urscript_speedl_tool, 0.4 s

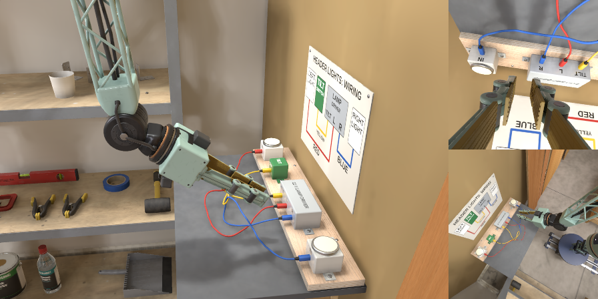R 74 535 817, 82 57 11, -13 0 99, 26. Camera 689, 0 46 89, 100 0 0

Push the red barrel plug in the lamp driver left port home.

speedl(in_tool([0.021, 0.179, 0.147, 0.01, 0.02, 0.03]), a=5)
rq_move(217)
